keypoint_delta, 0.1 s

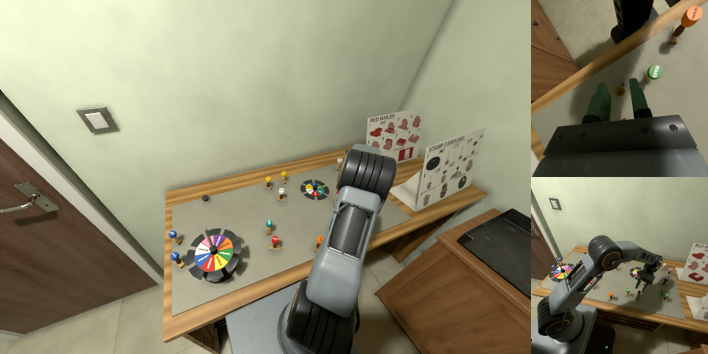R 337 555 448, -2 77 -64, -100 0 4, 32. Base. Camera 674, 0 66 75, 100 0 0

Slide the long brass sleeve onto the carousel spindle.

R502504500506500500497500500 B500500500
